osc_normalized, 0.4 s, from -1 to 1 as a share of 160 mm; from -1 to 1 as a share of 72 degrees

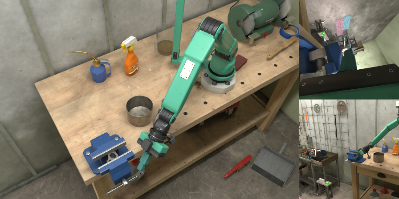R 592 -253 98, 69 -30 -66, 54 82 19, 0. Camera 1057 -116 1119, -61 -14 -78, -22 97 0

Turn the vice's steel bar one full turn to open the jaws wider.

[0.008, 0.005, -0.152, -0.007, -0.008, -0.002, 0.99]
